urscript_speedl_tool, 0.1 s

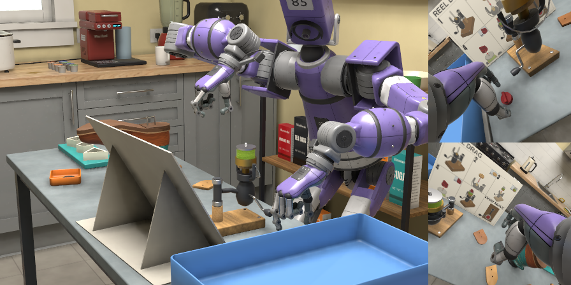R -6 345 1660, 0 100 0, -87 0 -49, 28, tips 16 17 107, 16 77 108, 6 44 74, -10 40 66. L 174 536 1385, 0 100 0, 90 0 43, 42, tips 15 -5 124, 15 -79 125, 6 -44 74, -10 -40 66. Base. Camera 575, 0 24 97, 100 0 0

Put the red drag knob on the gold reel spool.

speedl(in_tool([0.000, 0.000, 0.000, 0.00, 0.00, 0.00]), a=5) # right
rq_move(180) # right
set_thumb([0.000, 0.000, 0.000]) # right
set_index([0.000, 0.000, 0.000]) # right
set_middle([0.000, 0.000, 0.000]) # right
set_ring([0.000, 0.000, 0.000]) # right
speedl(in_tool([0.003, -0.002, 0.034, 0.00, 0.00, 0.00]), a=5) # left
rq_move(178) # left
set_thumb([0.000, -0.033, -0.002]) # left
set_index([0.000, 0.000, 0.000]) # left
set_middle([0.000, 0.000, 0.000]) # left
set_ring([0.000, 0.000, 0.000]) # left
set_base([0.000, 0.000, 0.00])
